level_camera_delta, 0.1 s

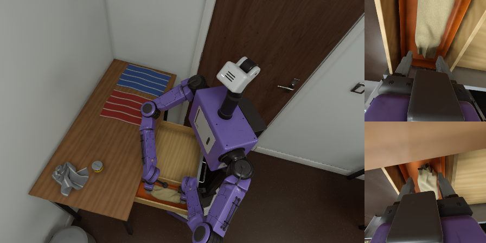R -11 1281 404, 0 100 -1, 21 1 98, 63. L 190 1292 359, 0 100 0, 21 0 98, 63. Base. Camera 1365, 11 82 56, 99 -14 0

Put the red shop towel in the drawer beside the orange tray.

R499467506501502501500 L493472502500501499500 B500500500
